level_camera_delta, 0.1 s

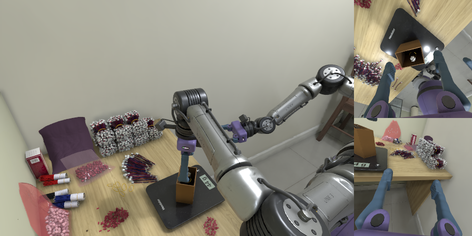R 154 589 685, -97 17 -17, -18 0 98, 90. L 37 503 466, 0 100 0, 17 0 98, 90. Camera 649, 1 59 81, 100 -2 0

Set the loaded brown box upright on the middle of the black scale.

L490470517500500500500
